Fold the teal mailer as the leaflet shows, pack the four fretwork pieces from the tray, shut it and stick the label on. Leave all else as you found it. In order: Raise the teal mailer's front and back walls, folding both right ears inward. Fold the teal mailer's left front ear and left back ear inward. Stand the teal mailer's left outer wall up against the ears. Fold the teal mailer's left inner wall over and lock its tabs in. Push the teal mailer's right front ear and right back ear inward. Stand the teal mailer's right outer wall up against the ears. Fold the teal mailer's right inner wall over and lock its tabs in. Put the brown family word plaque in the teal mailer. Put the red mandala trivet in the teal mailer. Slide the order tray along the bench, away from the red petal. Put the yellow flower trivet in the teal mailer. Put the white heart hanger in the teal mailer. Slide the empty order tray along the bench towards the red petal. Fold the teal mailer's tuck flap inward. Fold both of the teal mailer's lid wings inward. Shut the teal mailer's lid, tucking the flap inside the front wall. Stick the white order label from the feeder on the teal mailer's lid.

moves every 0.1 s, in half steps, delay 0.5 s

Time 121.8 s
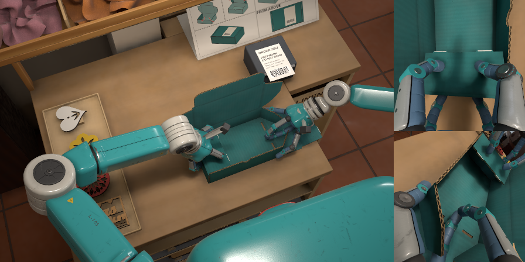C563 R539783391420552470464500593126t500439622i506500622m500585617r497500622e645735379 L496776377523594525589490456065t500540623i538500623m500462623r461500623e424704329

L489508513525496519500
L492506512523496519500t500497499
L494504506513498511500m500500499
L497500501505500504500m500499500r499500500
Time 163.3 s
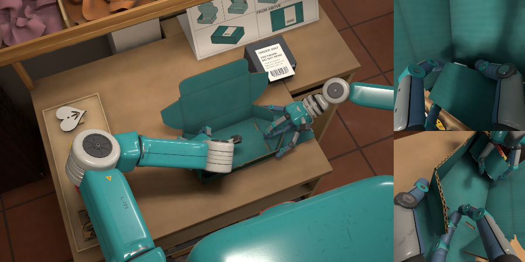C563 R539783393421552469464500593126t500435623i507500624m500586616r495500624e645734379 L490783382474583549586543472067t500540623i540500624m500459623r461500623e441705341

L497496501504500501500i495500500
L499496502506502502500i496500500m500500499
L499496502506502500500i495500500
L497496501506500500500i495500500
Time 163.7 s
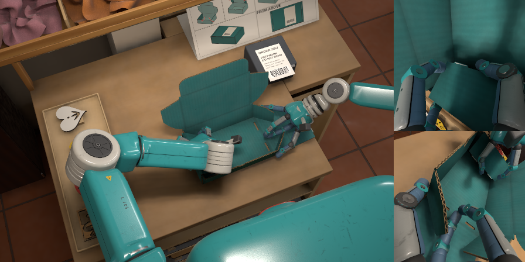C563 R539783393420552469464500593126t500435623i507500624m500586616r495500624e645734379 L490783382474582551586544473069t500541623i534500623m500459624r460500623e440705341

L498496499504500499500i495500500
L500496500504502499500i495500500
L499496502506502500500i495500500
L499496502506500500500i495500500
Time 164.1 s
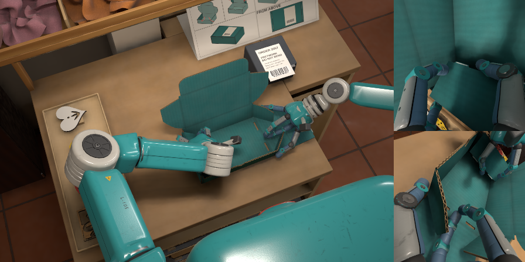C563 R539783393420552469464500593126t500435623i507500624m500586616r495500624e645734379 L490782383475580555585545474070t500542623i529500623m500459623r460500623e440705341

L499496502506500500500i495500500
L497496501i499500499m500501500
Lt500490499i488500495m500514498r514500498
L500498500502500501500t500481496i477500488m500527493r526500493
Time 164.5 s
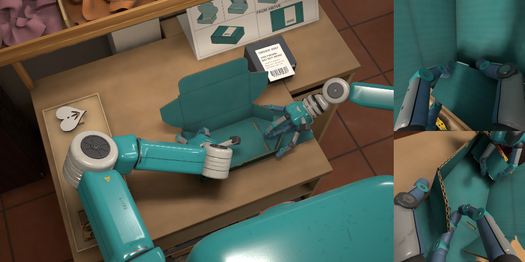C563 R539783393420552469464500593126t500435623i507500624m500586616r495500624e645734379 L489782384475578558585546475070t500542623i523500623m500459623r460500623e439706340

Lt500475493i471500482m500533488r533500488
Rm500499501 Lm500529489
Rm500498501 Lt500480493i473500482m500527489r526500490
Rm500497502 L501496498
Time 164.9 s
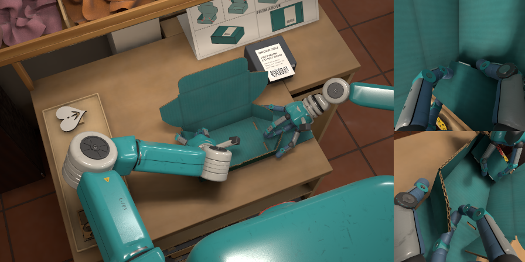C563 R539783393420552469464500593126t500435623i507500624m500586616r495500624e645734379 L489782384476577560585546476067t500541623i520500623m500460623r462500622e439706340

hold
Rm500497502 L501494498
hold
Rm500498501
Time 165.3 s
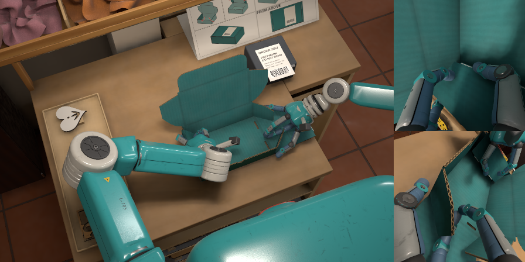C563 R539783393420552469464500593126t500435623i507500624m500587615r495500624e645734379 L489782384475576560585547476056t500536623i518500622m500467622r468500621e439706340

Rm500499500
hold
Rm500500499
Rt500499500m500506496
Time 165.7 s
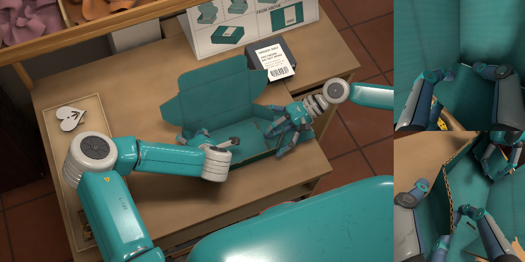C563 R539783393420552469464500593126t500435623i507500624m500586616r495500624e645734379 L489781384475576560585547476056t500536623i518500622m500467622r468500621e439706340

Rt500490496m500506496 Li473501483m501526490r525501491
Rm500506496 Li473501483m501526490r525501491
Rt500491496m500505496 Li473501483m502526490r525501491
Li473501483m502526490r525501491
Rt500497499m500502499 Li473501483m502526490r525501491
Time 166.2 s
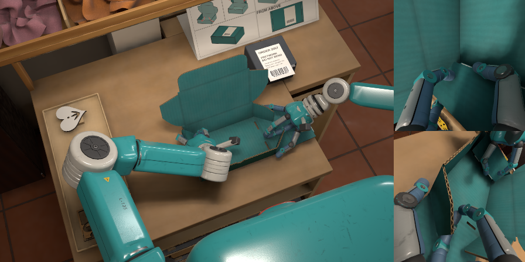C563 R539783393420552469464500593126t500435623i507500624m500586615r495500624e645734379 L489781384475576560585547476056t500536623i518500622m500467622r468500621e439706340

Li473501483m502526490r525501491
Rt500498500 Li473501483m502526490r525502491
Rt500498500m500500499 Li473501483m502526490r525502491
Rt500498500m500501499 Li473502483m502526490r525502491
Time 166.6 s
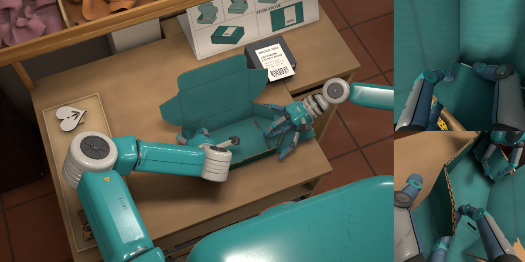C563 R539783393421552469464500593126t500424619i507500624m500593610r495500624e645734379 L489781384475576560585547476056t500536623i518500622m500466622r468500621e439706340

Rt500497499m500500499 Li473502483m503526490r525502491
Rt500496498m500499500 Li473502483m503526490r525502491
Rt500496498m500499501 Li473502483m503526489r525502491
Rt500496498 Li473502483m503526489r525502491
Li473502483m503526489r525502491
Rt500497498 Li473502483m503526489r525502491
Rt500497498 Li474502483m503526489r525502491
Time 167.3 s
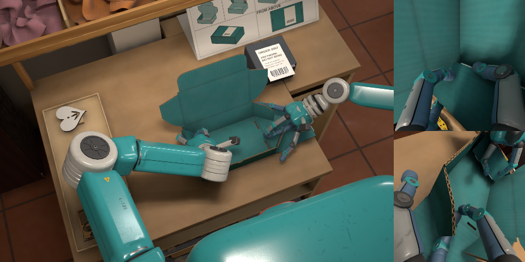C563 R539783393421552469464500593126t500419618i507500624m500595609r495500624e645734379 L489781384475576560585547476056t500536623i518500622m500466622r468500621e439706340

Li474502483m503526489r525502491
L501498498i473502483m504526490r525502491
Rt500499500 Li473502483m504526489r525502491
Lt500480492i473502483m504526489r525502491
Rt500498499 Li473502483m504526489r525503491
Rt500496498 Li473502482m504526489r525503491
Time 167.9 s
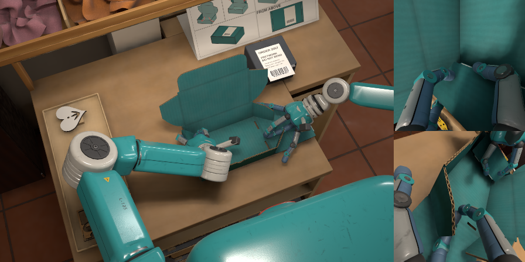C563 R539783393421552469464500593126t500412614i507500624m500594610r495500624e645734379 L489781384475576560585547476056t500536623i518500622m500467622r468500621e439706340

Rt500496497 Li473502483m504526490r525503492
Rt500496496 Li473502483m504526490r524503492
Rt500497498 Li473502483m504526490r524503492
Li473502483m504526490r524503491
Li473502482m504526489r524503491
Rt500502501 Lt500489497i485501493m502514496r513502497
R499496502t500501501 L503496497498500499500t500501500i499500500m500501500r500500501
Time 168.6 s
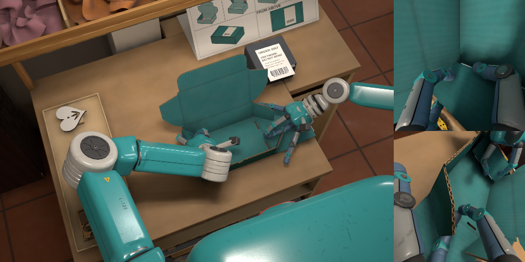C563 R539783393421552469464500593126t500407611i507500624m500594610r495500624e645734379 L489781384475576560585547476056t500536622i518500622m500466622r468500621e439706340

L503494497496500499500t500501500i501500500m500499500r499500500
R499496502 L503494497497500497500t500502500i503500500m500498500r498500500
R499496502t500501501 L501494496497500497500t500502500i504500500m500497500r497500500
R499496504 L502494494494500498500t500504500i511500500m500495500r495500500
Lt500504500i519500500m500494500r494500500
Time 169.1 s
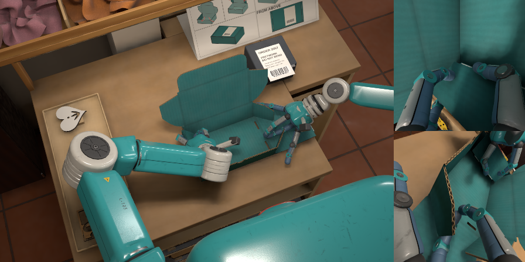C563 R539783393421552469464500593126t500406610i507500624m500594610r495500624e645734379 L489781384475576560585547476057t500537622i518500622m500466622r467500622e439706340

R501496503 L501494498496500499500t500504501i517500501r494500501
R501496503 L498494499494500498500
R499496502 Lt500500501i499500500m500501500r500500501
R499498502 L496494499496500499500t500494499i489500498m500508499r508500499
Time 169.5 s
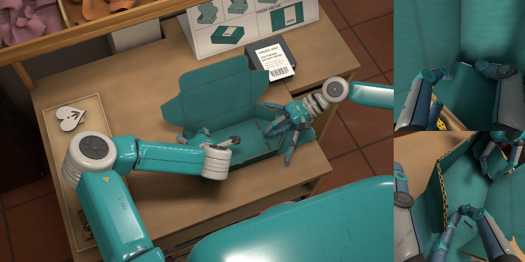C563 R539782394420552469464500593126t500406611i507500624m500594610r495500624e644734379 L489781384477578558586544475065t500541623i522500622m500463623r463500622e439705340

L498494499494500498500t500486497i480500495m500518497r518500496
L498494499t500480496i475500492m500526494r526500493
R501496498 L498494499496500499500t500486498i486500496m500514497r517500496
Lt500492499i496500499m500503499r507500499
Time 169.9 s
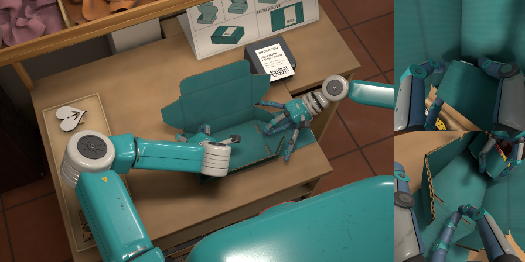C563 R539782394420552469464500593126t500407611i507500624m500594610r495500624e644734379 L489780384478581555586542473075t500546624i539500623m500458623r457500623e438704340

Lt500496499i501501500m500499500r502501500
L501496498t500497500i503501501m500497501r499501501
Lt500499500i505501502m500496501r498501501
Lt500499500i505500502m500495501r497502501
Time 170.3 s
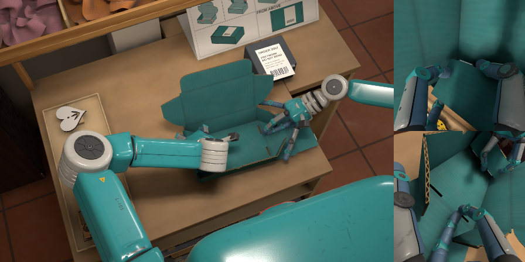C563 R539782395420552469464500593126t500407611i507500624m500594610r495500624e644734379 L489780384478583552587541471059t500540623i524500620m500468622r466500621e437703339

Lt500499500i505500501m500497500r497502500
Lt500499500m500498500r498501500
Li503500500m500498500r499501500
Lt500499500i503500500r499501500
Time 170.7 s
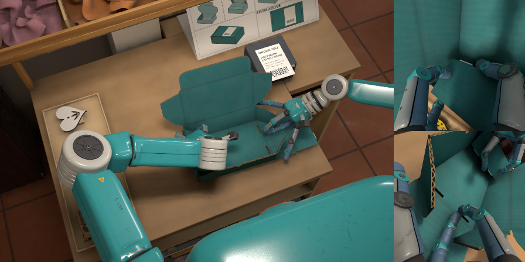C563 R539782395421552469464500593126t500407611i507500624m500594610r495500624e644734380 L489780384478583551587540471063t500542623i526500621m500466622r464500622e437703339

Lt500500499m500498500r499501500
R497496490496504499500
R495494483491508497500
R494490481489508496500 Lt500497500i498500500m500502500r503500500
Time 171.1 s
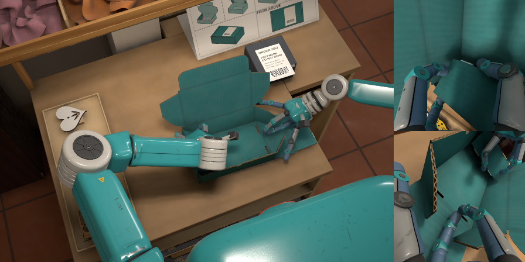C563 R539782395421552469464500593126t500407611i507500624m500594610r495500624e644734379 L489779384479583551587540471068t500544623i531500622m500462623r460500623e437703339

R493490483491508497500 Lt500495500i495500499m500505499r506500499
R490494486494506498500t500499499 Li494500499m500506499r507500499
R486496491496502499500 Lt500497500i497500500m500503500r504500500
R486498493 Lt500498500i501500500m500499500r501500500
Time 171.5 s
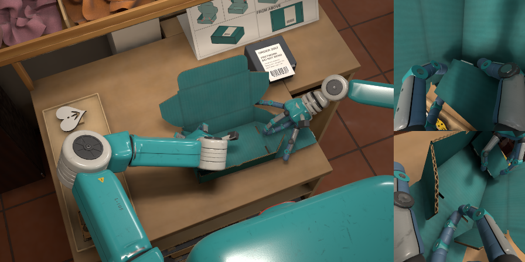C563 R538782394420552470466502594126t500407611i507500624m500594610r495500624e644734379 L489779384479583551587540471071t500544622i533500622m500460623r459500623e437703339

R486498493 Lt500499501i503500501m500497501r499500501
R487498494498500499500 Lt500499500
R487496495 Lt500499500i503500500r499500500
R491496497 Lt500499500i502500500m500499500
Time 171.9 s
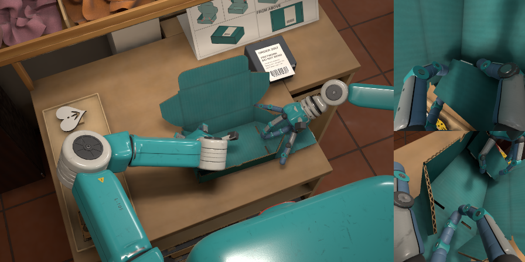C563 R536781391420552470470509595126t500406611i507500624m500594610r495500624e643733380 L489779384478583551587540471066t500543623i529500622m500464622r462500622e437703339

Li502500500m500499500
Lm500499500
hold
Rt500518511i496500499m500483511
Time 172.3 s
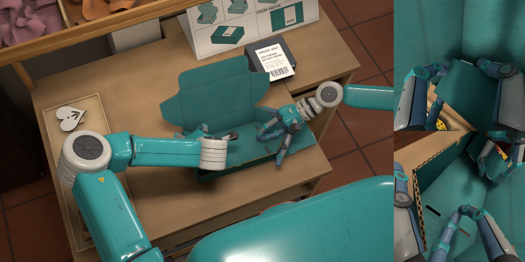C563 R533781390420552469470511595126t500406610i507500624m500594610r495500624e641733381 L489779384479583551587540471069t500544623i531500623m500461623r460500623e437703339

Rt500527513m500478513 Lt500497500i498500500m500502500r503501500
Rt500520510i497500498m500479512r502500499 Lm500503500
Rt500512506i491500495m500477511r508500495
Rt500508504i489500493m500476510r512500493 Lt500498500m500501500
Rt500509504i488500493m500477509r512500493 Lt500499500i501500501r502500500
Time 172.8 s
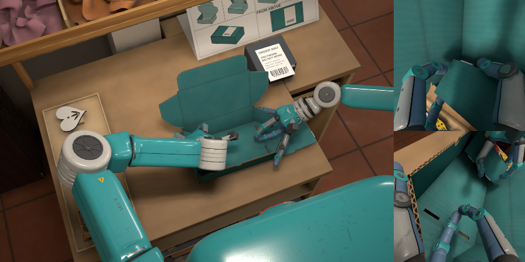C563 R532781390420552469470511595126t500406611i507500624m500594610r495500624e641733381 L489779384479583551587540471070t500544623i533500622m500460623r460500623e437703339

Rt500510504i487500492m500479508r513500492 Lm499500500
Rt500511504i486500491r514500491 Li501500500
Rt500512504i485500490m500477508r515500490
hold
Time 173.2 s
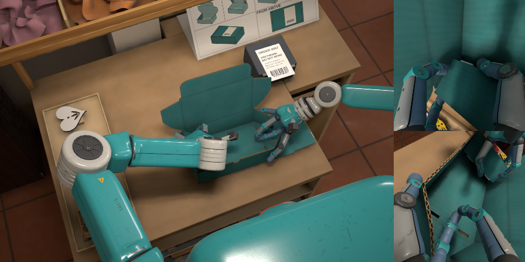C563 R533780390420552470471510595126t500425622i505500624m500580619r496500623e641733381 L488779384478583551587540471069t500543623i531500622m500461623r459500623e437703339

Lr502500500
Li501500500
hold
Lt500499500
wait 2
R499502496502498501500 L503496499497502497500
R501504496504498501500 L501494496493504495500
R501506496506498502500 L502494494492504497500i499500500
R503506499506498502500 L500496494492504497500t500497500i498500500m499502500r505500500
R504506499504500501500 L499496496492504497500t500495499i497500500m499504499r506500499
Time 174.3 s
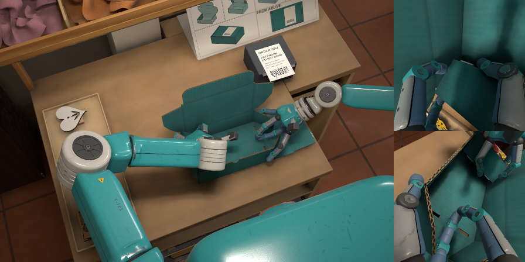C563 R533780390420552470471510595126t500426622i505500623m500578620r496500623e641733381 L488780384478583551587540471070t500544623i533500623m500461623r459500623e437703339

R504506499506500502500 L498494495491504497500m499505499
R504508499506500500500 L498494493491504497500i499500500m499504499r504500499
R504508499504500499500 L500494494492504497500t500497499i502500500m499502500r502500499
R504506501 Lt500498500i503500501m499502500r500501500
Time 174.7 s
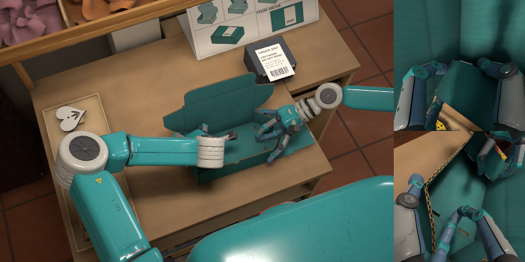C563 R533781390419552472470505595126t500426622i505500623m500578621r496500623e642733381 L489779383481586548587537467071t500545624i532500623m500460623r459500623e435702338

R504506501500500500500 Li502500500m500501500r499500500
L503496499498502499500r498500500
Lt500498500
Li501500500
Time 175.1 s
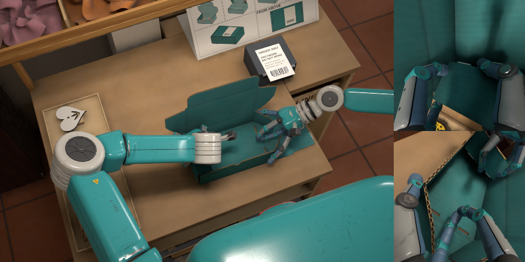C563 R533782390418552475470500596126t500425622i505500623m500577621r496500623e643734380 L488779382484589543587533463070t500544623i530500623m500460623r462500623e434700338

Lt500497500i498500500m500505500r503500500
L498498499502502501500t500489498i488500496m500516497r514500497
L496500499506502502500t500480495i477500491m500528492r526500492
L496500499506500502500t500474492i472500486m500534487r531500488
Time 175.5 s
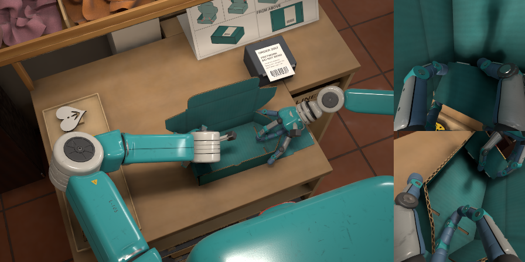C563 R533782390418552475471500596126t500425622i505500623m500577621r496500623e643734380 L488779382485589542587533462072t500544623i532500623m500459623r461500623e434700337

L497498501506500502500t500478493i481500491r525500490
L501498503508500503500t500484495i482500492m500524489r524500490
L504498501508500501500t500492498i486500494m500520491r519500492
L502498501506502500500t500496500m500518492
L499500502506500500500m500518491r518500491
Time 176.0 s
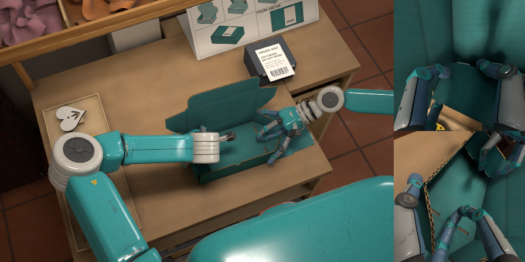C563 R534782390418552475471500596126t500425622i505500623m500577621r496500623e643734380 L487779381484588545586534463047t500533621i517500617m500472621r473500620e433701337

Li486500491
L501498503502500501500
L502498501502500501500
hold
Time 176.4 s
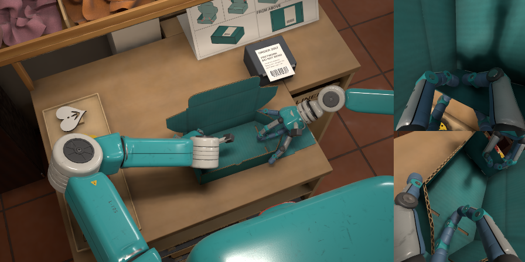C563 R534782390418552475471500596126t500425622i505500623m500577621r496500623e643734380 L486780382483586549586537465017t500513615i509500617m500482619r482500619e433702337

hold
R500498500500500500500 L500498500500500500500
Li485500490
hold
